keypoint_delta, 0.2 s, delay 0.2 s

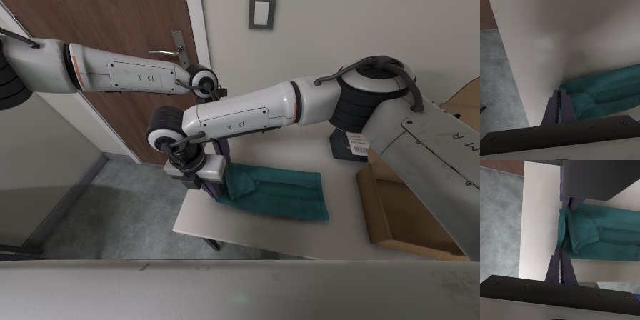R -73 442 196, 17 99 1, 97 -16 -18, 4. L -48 441 314, 15 98 -13, 97 -17 -15, 6. Base. Head 0 54. Camera 491, 0 81 58, 100 0 0

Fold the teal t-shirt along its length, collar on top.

R529461495495500501487503502 L527461496490502502498499501 B500500500 E499499
